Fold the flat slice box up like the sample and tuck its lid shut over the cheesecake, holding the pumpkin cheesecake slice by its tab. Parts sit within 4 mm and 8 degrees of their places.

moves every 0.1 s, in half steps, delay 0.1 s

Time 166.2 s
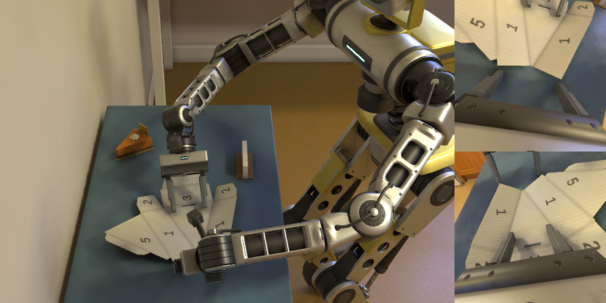C540 R482766521514562423402500482062e507730628 L491767481487581558598500522104e567718467

R502524505
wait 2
R502524504 L500500500
hold
L500502500
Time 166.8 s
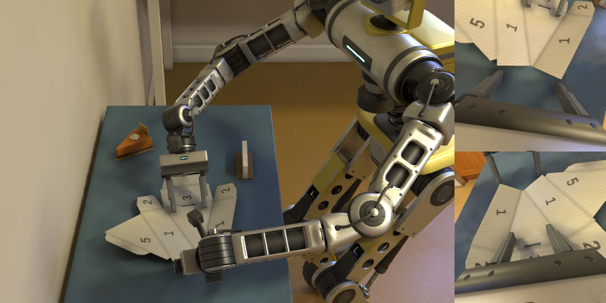C540 R482766521514562423402500482062e507730628 L491767481487581558598500522104e568719467

hold
hold
L492502501500502500500
L485502505500504500500
L485502511
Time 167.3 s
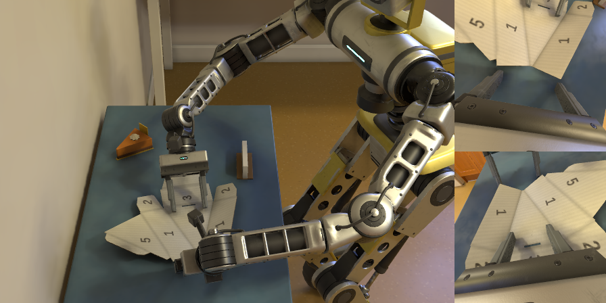C540 R482766521514562423402500482062e507731628 L491767481487581558598500521104e567718467

L492500512500502500497
L496500511504500500497
L498496510509500500495
L499490512517500503500
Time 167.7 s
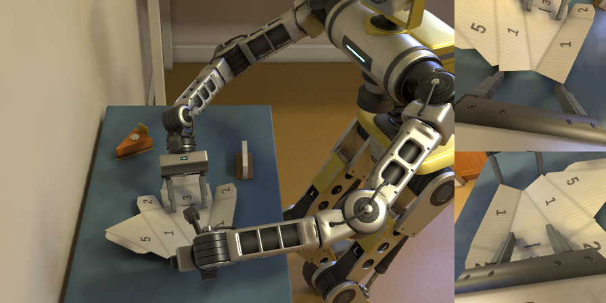C540 R482766521514562423402500482062e507730628 L489766483488580559598500520101e565718469

L499486512524502505494
L498482514527502506500
L497480517524502505494
L495484519517500503500
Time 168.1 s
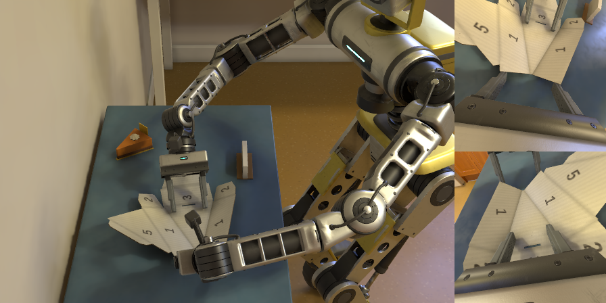C540 R482766521514562423402500482062e507730628 L489763484485569571598500520083e564719470

L494488522507500501494
L491496534503502501500
L490502546500502500494
L488508553
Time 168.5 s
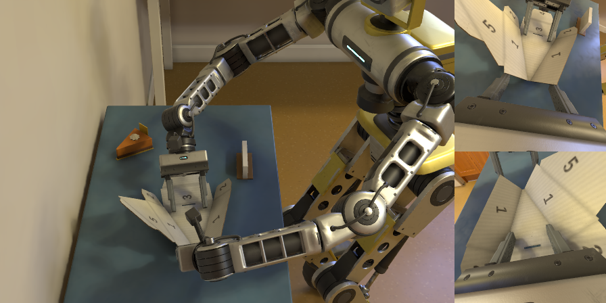C540 R482766521514562423402500482062e507730628 L488761489485566574598500520072e565720470

L490510551497502499494
L491508534
L494506516500500500494
L497504503
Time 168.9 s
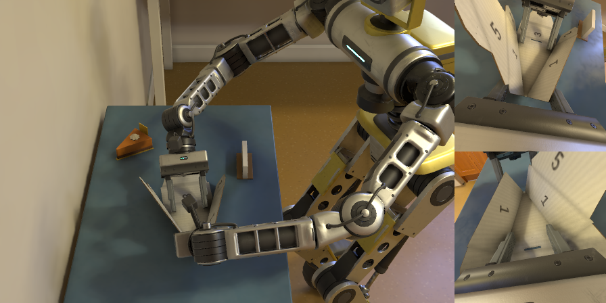C540 R482766521514562423402500482062e507730628 L486763497486567573598500519067e565722472

L498506501500500500494
hold
L498504501500500500494
hold
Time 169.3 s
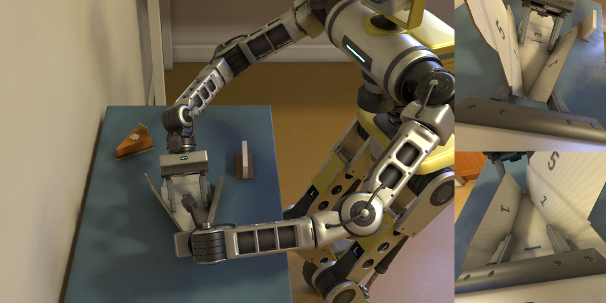C540 R482766521514562423402500482062e507730628 L486763497485567573598500520055e565722472

L499504498500500500494
hold
L499504498499500498494
hold
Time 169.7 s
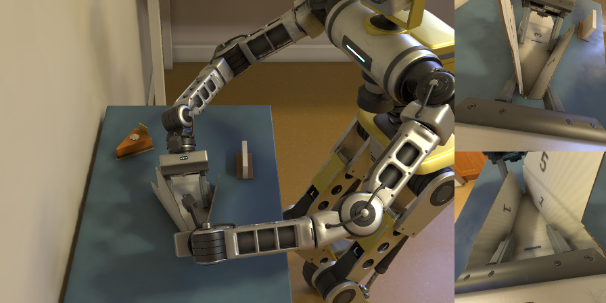C540 R482766521514562423402500482062e507730628 L486763497485566573598501519045e565722472

L497504499500500500494
hold
L499504498500498500494
hold
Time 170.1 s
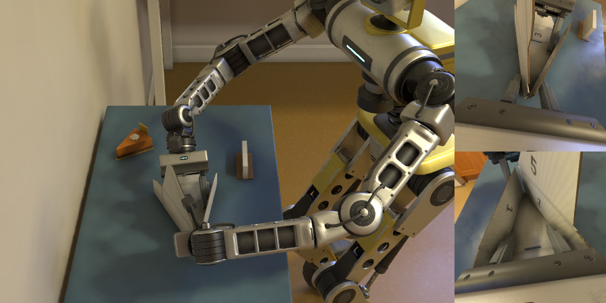C540 R482766521514562423402500482062e507730628 L486763497485566573598500519035e564722472

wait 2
L499504498499500498497
R502518505507498501494
R500490515509500500500
R498458525512500501494 L499506498
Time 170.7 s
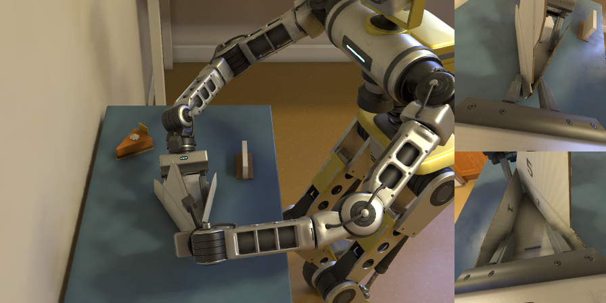C540 R482766521514562423402500482055e507730628 L486763497485566573598500520031e565722472

R497428534517500503500
R503426542524502505494
R515438550526502504500
R532454553526502504494
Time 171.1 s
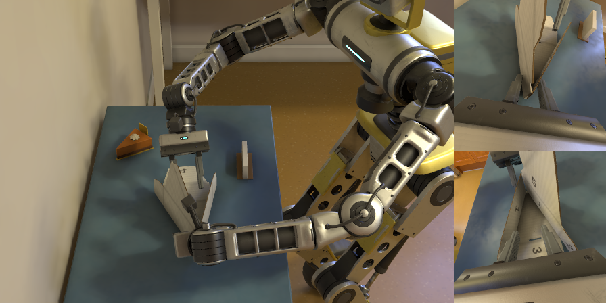C540 R482754528512571431402500483043e502722633 L486763497485566574598500520031e565722472

R555476550521500504500
R572494540514500502494
R575504530509500500500
R564508522504500498494
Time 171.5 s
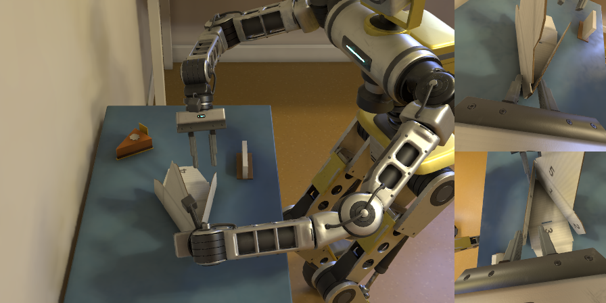C540 R493748539509581442401499484031e501716640 L486763497485566574598500520031e565722472

R538508512
R513504505500500500494
R500500500
R499500498500500500494
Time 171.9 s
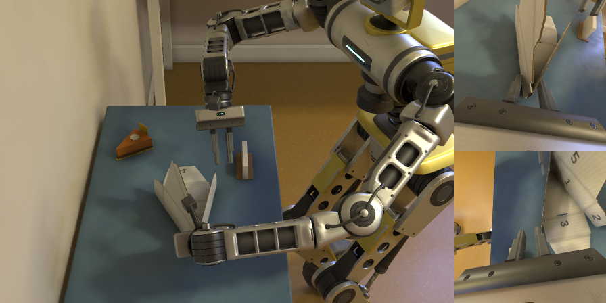C540 R502749542509582443401500484019e503717644 L486763497485566574598500520031e565722472

hold
R499500498500498500496
R500516500500500500500 L500506500500500500494
R505556502500504500497
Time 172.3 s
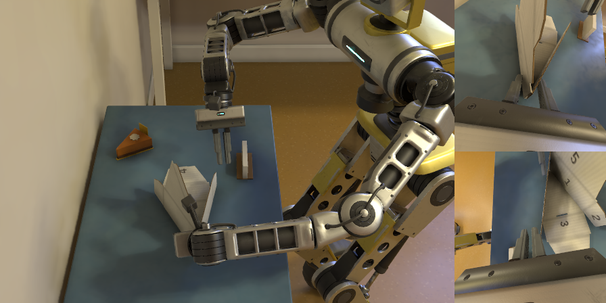C540 R502749542509582443401500484008e503717644 L486763497485566574598500520031e565722472

R494578501500506500500
R458556490 L499506498497500499500
R431524478
R432506469
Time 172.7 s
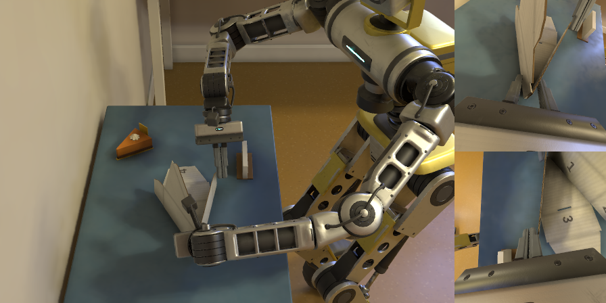C540 R499760541508582443401500486001e505721644 L486763497485566574598500519031e564722472

R445500465
R467500464
R473500483500504500500 L503506501
R455500526500512500500
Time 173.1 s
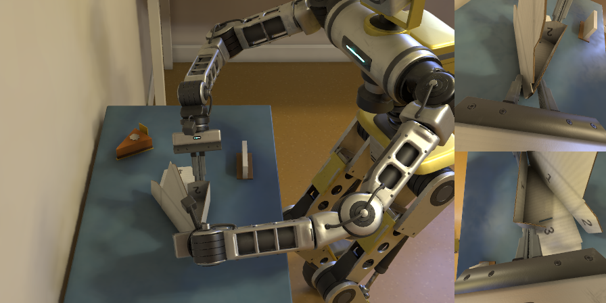C540 R487761534508582443401500486001e502721635 L486763497485566573598501520030e564722472

R436500554500516500500 L503504501
R435502546500514500500 L503496501
R441502524500510500500 L503490501
R443500514500510500500
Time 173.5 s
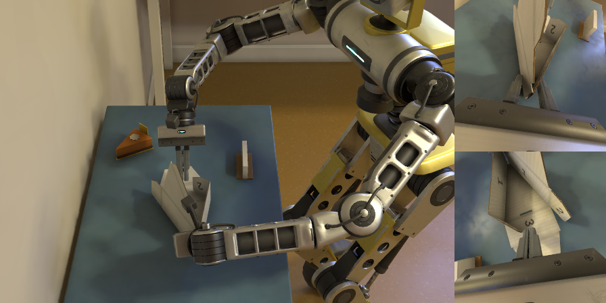C540 R476761542503582443400500495001e503720639 L486763497485566573598500520030e565722472

R445500509500510500500
R442500497
R442500486500504500500
R443500484500506500500
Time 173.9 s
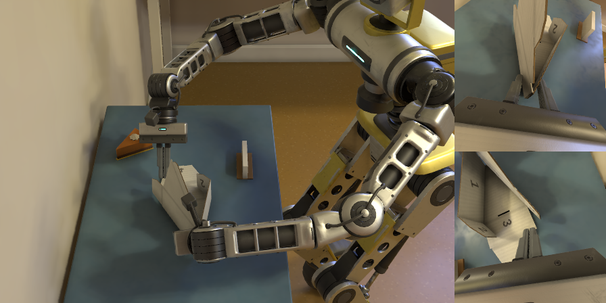C540 R464761543500582442400500501001e501718636 L486762497485567573598500520030e565722471

R456500476501506502500
R484500454501508502500
R519500450500512500500
R555500476500520500500
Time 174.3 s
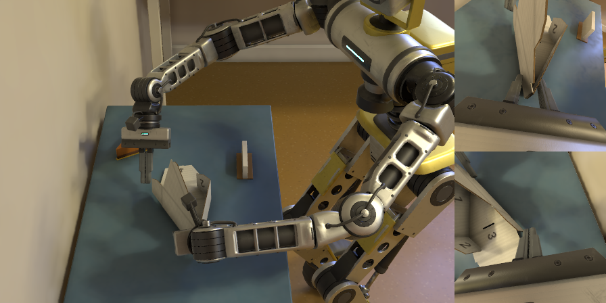C540 R455761537497582443400500506001e499717627 L486762497485567573598500520030e565722471

R572500499500526500500 L500502500
R569500502500526500500 L499510503
R552500490500520500500 L498514501
R537500479500510500500 L498510501
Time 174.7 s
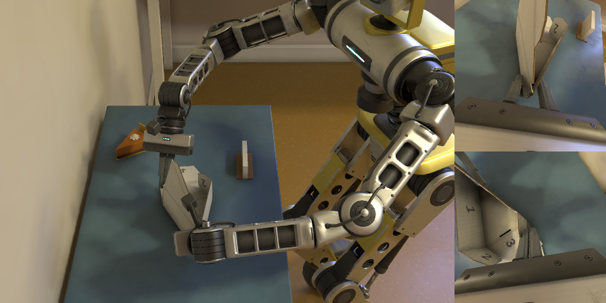C540 R468761534487582444402500522001e501719632 L486763497486567573598500519030e565722472

R525500487497498499500 L498508501500498500504
R521502523499480498500
R518502560500466500500 L500506500
R516500565500462500500 L500506500497498499500
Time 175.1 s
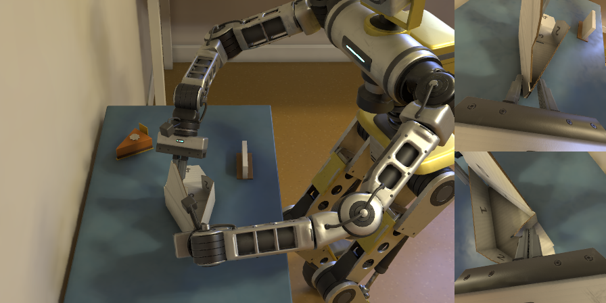C540 R474761534488582444402500521001e502720634 L486763497485566574598500519030e564722472

R514500546499462498540
R512500521499464498540
R507502506500472500540
R504500498500484500540
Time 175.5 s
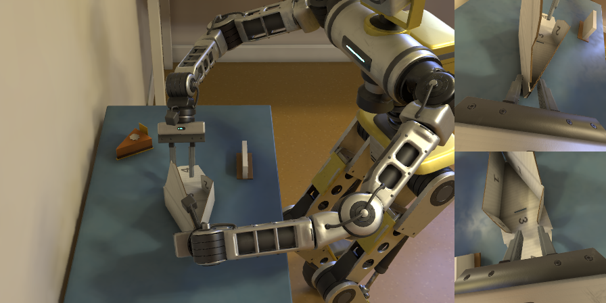C540 R477761544504582442400500494041e503718642 L486763497485566573598500520030e565722472

R500500500500494500540
R500500500500500500526
hold
hold
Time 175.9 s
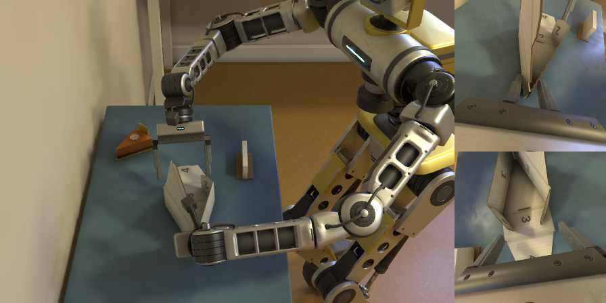C540 R478761544508581443401500486108e503718642 L486763497485566573598500520030e565722472

hold
hold
R508502474502504499500
R517502453502506499494 L500506500499500498510
R515500460500504500500 L500506500499500498506
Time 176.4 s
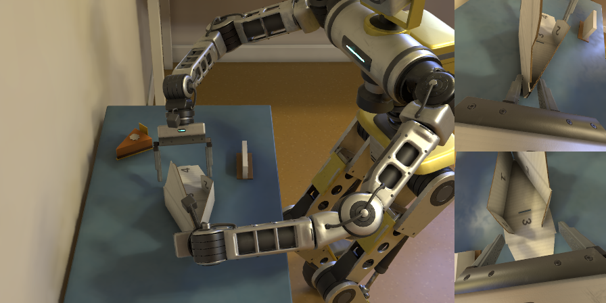C540 R479761541507582443401500488108e502718640 L486763497485566573598500520030e565722472

L500504500
R500500500500502500494
hold
R500500500500500500494
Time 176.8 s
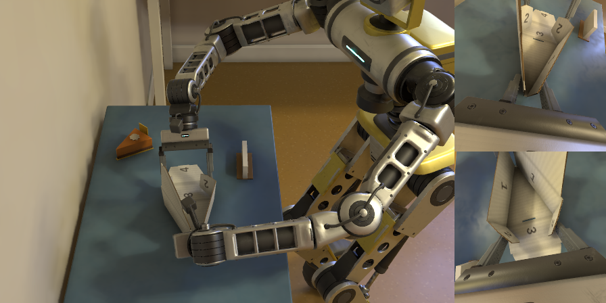C540 R480761537506582443400500490096e502719637 L486764497485566573598500520037e564722472

hold
R500500500500500500494
hold
R500500500500500500494
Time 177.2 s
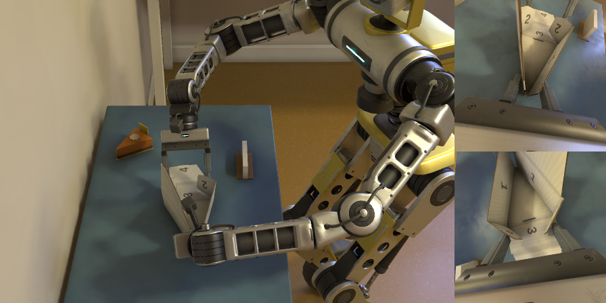C540 R480761537506582443400500490084e502719637 L486764497485566573598500520037e564722472

hold
R499500498500500500494
hold
R500500500500500500494
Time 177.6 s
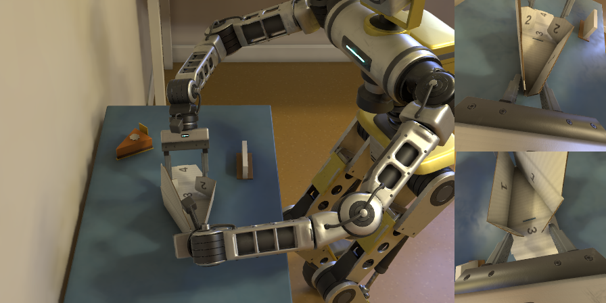C540 R480761537506582443400500490072e502719637 L486764497485566573598500520037e564722472

hold
R500502500500500500494
hold
hold
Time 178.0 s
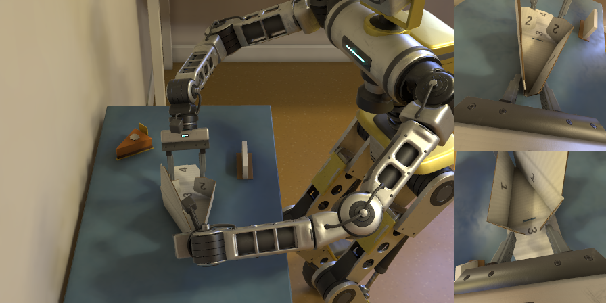C540 R480761537506582443400500490060e502719637 L486764497485567573598500520037e564722472

R502500495
R505500476
R507500456
R507500447 L499500503500504500500
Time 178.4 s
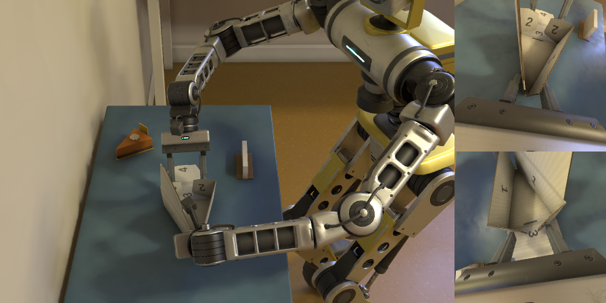C540 R481761534506582443400500490060e501719635 L486764497485567573598500520037e564722472

R508500448 L498500505500508500503
R507500456 L495500509500508500500
R505500463 L495500509501508502500
R501500478
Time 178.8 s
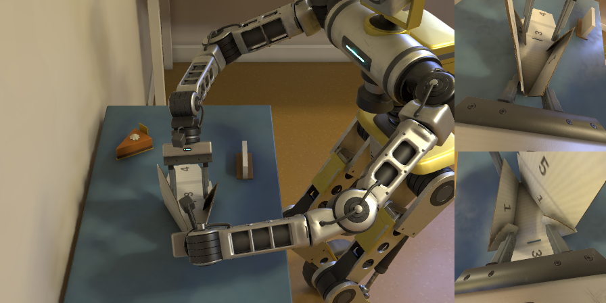C540 R482761524506582443401500490060e500719625 L485764498489567574599500515040e562721473

R498498496500502500500 L499500503500502500500
R495494533504514498500
R491490565508526499500
R490488572510532498500
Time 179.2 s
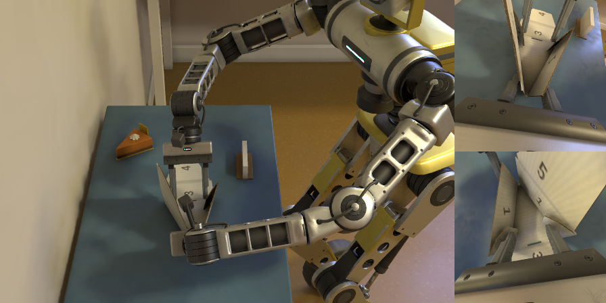C540 R481760529501584445400501500060e500719628 L485764499490566574599500514040e561720475

R492486560509534496500
R494484546509534496500
R495482537510534498500
R494482531508536499500
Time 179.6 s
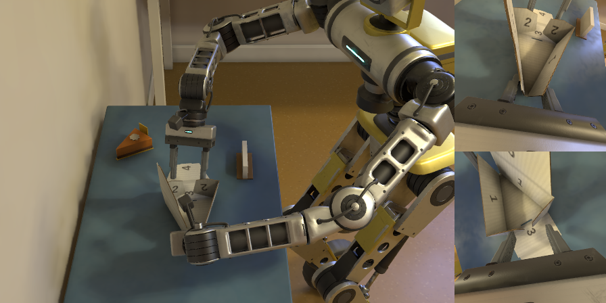C540 R480757539491587451402502522060e500717635 L485764499490566574599500514040e561720475

R495484528506536499497
R497486528506536499500
R499488527504536500500
R498492529503536501500
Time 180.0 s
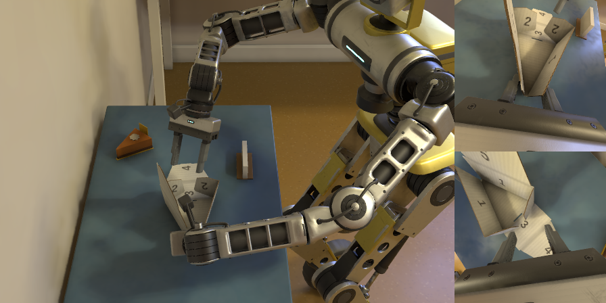C540 R479754545480589459412501547057e500715638 L485764498490566574599500514040e561720475

R498496531503536501500
R498498531503536503500
R498498529502536504500 L500500500500500500494
R497502532500534504500
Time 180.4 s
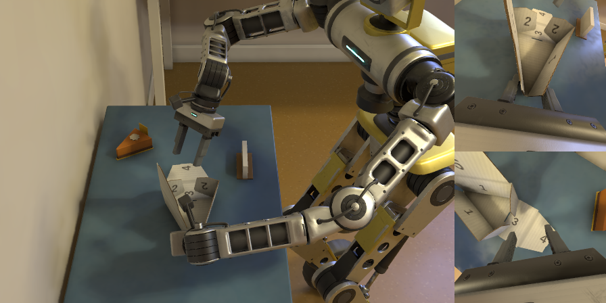C540 R479753551468589468427499568057e501715640 L485764498490566574599500514040e561720475

R497506532498534505500 L500500500500500500494
R496510535498536505500
R494512536498536505500
R494516536497536508500
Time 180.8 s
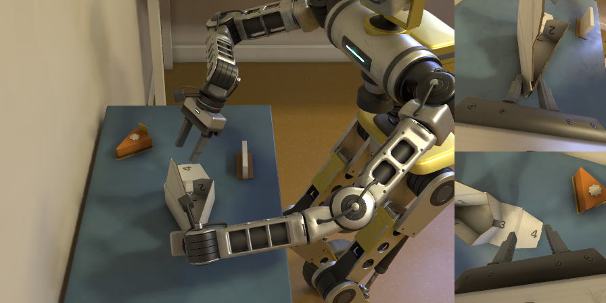C540 R478754559457587476447498585057e502717643 L485764498490566574599500514030e561720475

R492520536495534509500
R491522539495534509500
R489522540495534509500
R491524534495532509500 L500502500
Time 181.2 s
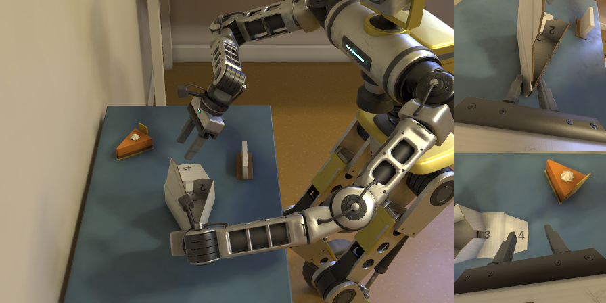C540 R476758567447584485471498596057e505720646 L485764498490566574599500514030e561720474

R491522530494528507500 L500506500
R494514520498516505500
hold
R500500500500500500500
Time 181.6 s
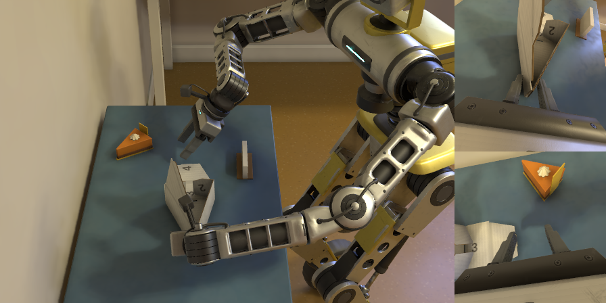C540 R475762572442581492486500599057e507723648 L485764499490566574599500514030e561720475

hold
R500502500 L500506500497500499495
R504512505500502500500
R507524510500504500500
R507528506 L500506500500500500500
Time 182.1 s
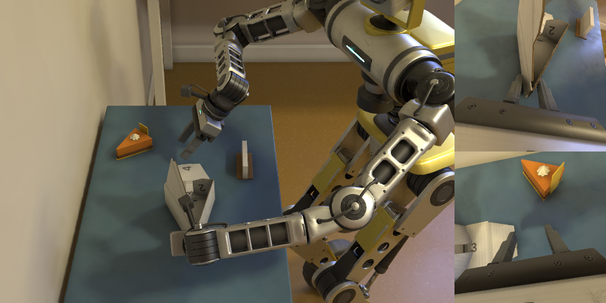C540 R475763572442581492487500599057e508723649 L485764499490566574599500514029e561720475

R504524498
R501514488
R502504484
R502498484e493496484
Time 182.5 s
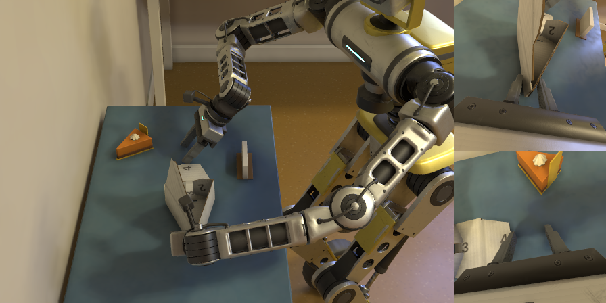C540 R476767573441581493489500599056e509725649 L485764499490566574599500514029e561720475

R502488484 L501506502499500498514
R501474482489498494500
R502464479480498489500 L501504506500500500510
R502458475472498486500 L499500507
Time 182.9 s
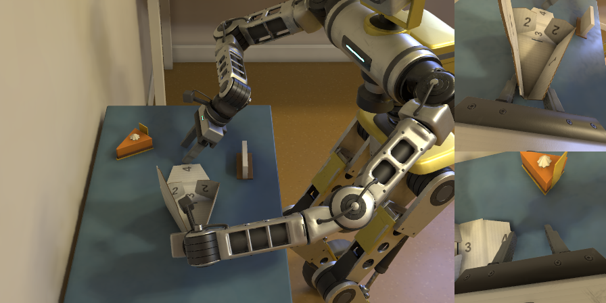C540 R476765571443581492489502599056e508724647 L485765498490566574599500514044e561720475

R504456465469498483500 L499500507500502500500
R506458458466498482500 L499500507
R504464455464496483500 L499498507500504500503
R504474455464494483500 L499498507
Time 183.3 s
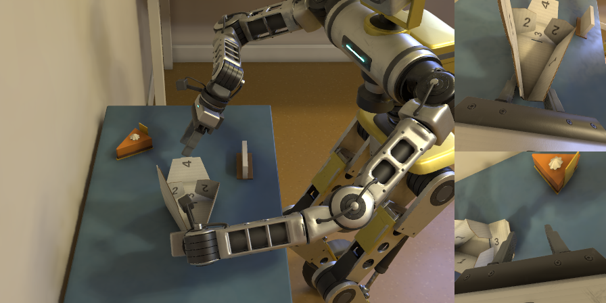C540 R477756564452584474489524596057e508722650 L485765499490567574599500513045e560720475

R504484455468494481500 L499498507
R503496462474494485500 L500500504500502500497
R503506468478496490500
R502512475481496491500
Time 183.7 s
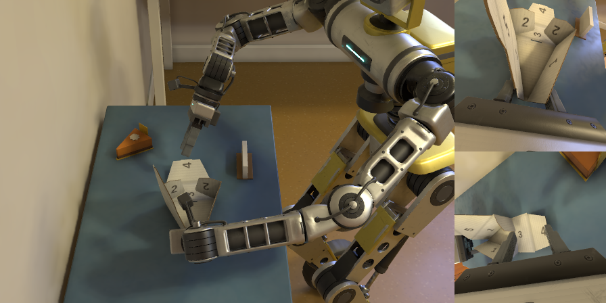C540 R478752555464580453490547588057e509723651 L485764500491567574599500512046e560720475

R504512474481496491500
R504518470474496492500
R504522465468498492505
R503522468466498493500
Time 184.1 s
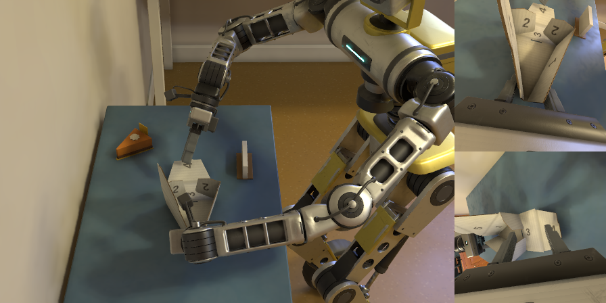C540 R478755549470574439491561579057e511727652 L485764500492567574599500511046e560720476

R505518472469496494509e520518511
R503506477479498498500e507508501
R501496478493500499494e496506486
R503484468511500500500
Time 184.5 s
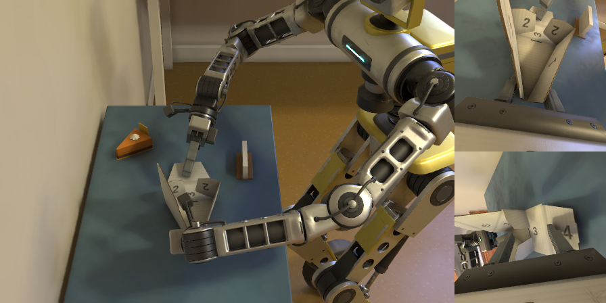C540 R479758543474561425492576564066e515731653 L485764500492567574599500511046e560720476

R505476461523500503494 L500500500500500500494
R506476454531500506500
R506484449537500504494
R506494454538500503500 L499500498500500500494
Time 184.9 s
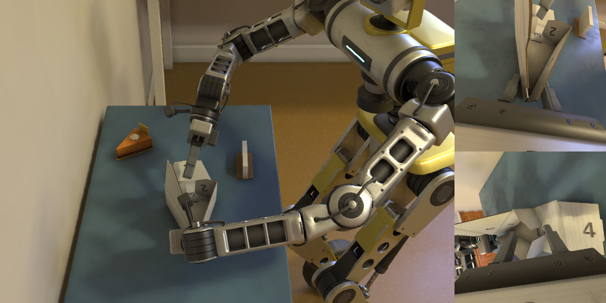C540 R480754535473570434491567574055e509730641 L485764500492567574599500511040e560720476

R504502465537500505494 L497500499
R503508481536500506500 L498500501500500500494
R502508490532500503496
R500506496521500502500 L500502500
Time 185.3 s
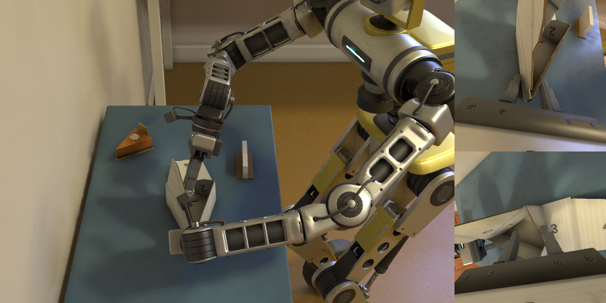C540 R481754528471584455489544589043e503725622 L485764500492567574599500511036e559720476

L500504500
hold
R500500500
hold
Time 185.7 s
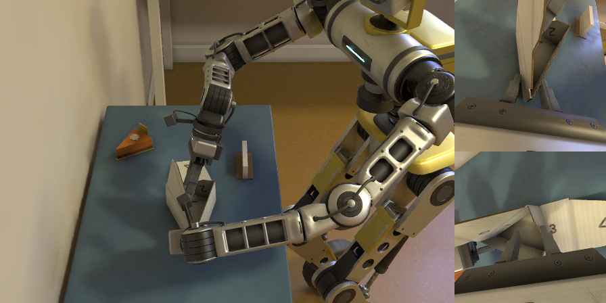C540 R481755527470588463489536593040e502723618 L485765500492567574599500511036e559720476

hold
R498468521502500504500
R496440545507502506508
R494440570512504512500
R492462586519504518505
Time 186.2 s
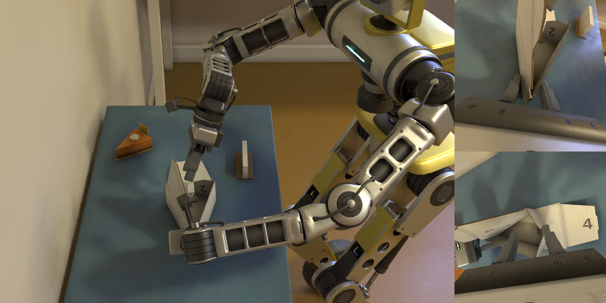C540 R480747533467588466489533594047e501721620 L485765500492566574599500511036e559720476

R490482596525504522500
R492498600525504522503
R490514601525504522500
R492526600521504519500
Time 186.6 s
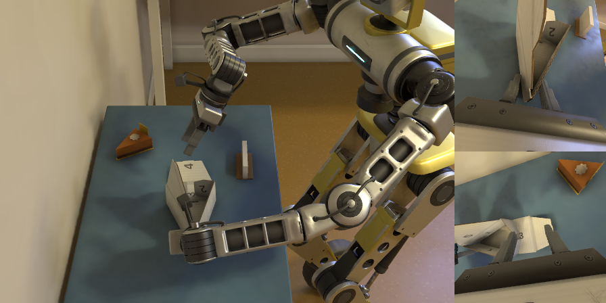C540 R479745556450585483488512599056e500716635 L485765500492566574599500511036e559720476

R490542587518504516500
R493558573514504511500
R495564548510502507500e518508540
R498560525504500505500
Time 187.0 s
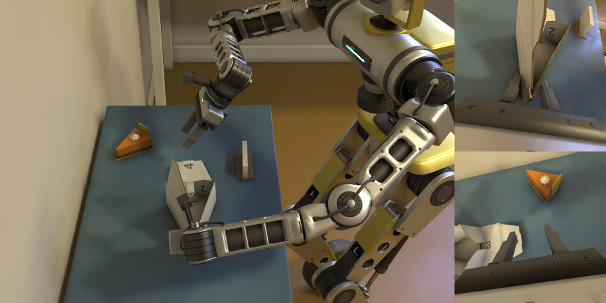C540 R477754571443582493490502599056e503717645 L485765500492566574599500511036e559720476

R498550510
R500540504
R501524502
hold
